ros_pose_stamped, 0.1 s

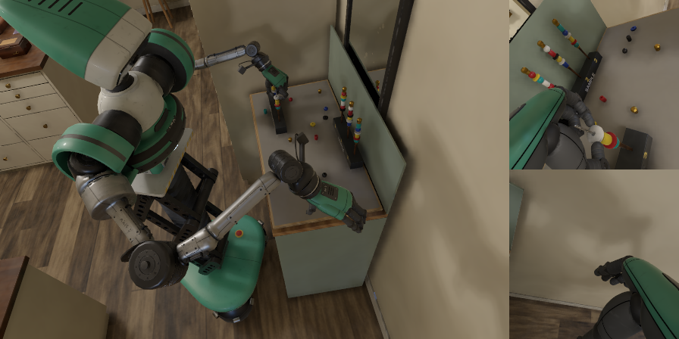R 578 -173 1158, 0 0 -100, 100 0 0, 96, tips 15 -12 123, 21 106 124, 4 106 125, -13 107 122, -28 104 102. L 306 439 981, 2 -2 -100, -91 41 -2, 13, tips 17 -25 106, 18 -62 108, 7 -44 70, -10 -40 62, -22 -40 56. Base. Camera 580 -575 1865, -25 57 -78, 96 23 -14
right_pose: {position: {x: 0.5781, y: -0.1729, z: 1.1582}, orientation: {x: -0.707, y: -0.707, z: 0.000, w: 0.000}}
right_gripper: {position: 0.0960}
right_thumb: {thumb_x: 0.0149, thumb_y: -0.0120, thumb_z: 0.1231}
right_index: {index_x: 0.0211, index_y: 0.1056, index_z: 0.1242}
right_middle: {middle_x: 0.0039, middle_y: 0.1063, middle_z: 0.1253}
right_ring: {ring_x: -0.0125, ring_y: 0.1067, ring_z: 0.1216}
right_little: {little_x: -0.0282, little_y: 0.1043, little_z: 0.1022}
left_pose: {position: {x: 0.3059, y: 0.4386, z: 0.9814}, orientation: {x: -0.544, y: 0.839, z: -0.012, w: 0.003}}
left_gripper: {position: 0.0128}
left_thumb: {thumb_x: 0.0173, thumb_y: -0.0252, thumb_z: 0.1062}
left_index: {index_x: 0.0179, index_y: -0.0624, index_z: 0.1076}
left_middle: {middle_x: 0.0065, middle_y: -0.0436, middle_z: 0.0700}
left_ring: {ring_x: -0.0099, ring_y: -0.0403, ring_z: 0.0617}
left_little: {little_x: -0.0216, little_y: -0.0396, little_z: 0.0563}
base: {forward: 0.0000, left: 0.0000, turn_left: 0.000}

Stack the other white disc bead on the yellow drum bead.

right_pose: {position: {x: 0.5781, y: -0.1730, z: 1.1583}, orientation: {x: -0.707, y: -0.707, z: 0.000, w: 0.000}}
left_pose: {position: {x: 0.3060, y: 0.4386, z: 1.0171}, orientation: {x: -0.544, y: 0.839, z: -0.011, w: 0.003}}
left_gripper: {position: 0.0192}
left_thumb: {thumb_x: 0.0163, thumb_y: -0.0202, thumb_z: 0.1062}
left_index: {index_x: 0.0169, index_y: -0.0694, index_z: 0.1076}
left_middle: {middle_x: 0.0065, middle_y: -0.0437, middle_z: 0.0706}
left_ring: {ring_x: -0.0100, ring_y: -0.0402, ring_z: 0.0621}
left_little: {little_x: -0.0211, little_y: -0.0396, little_z: 0.0569}
base: {forward: 0.0001, left: 0.0000, turn_left: 0.000}
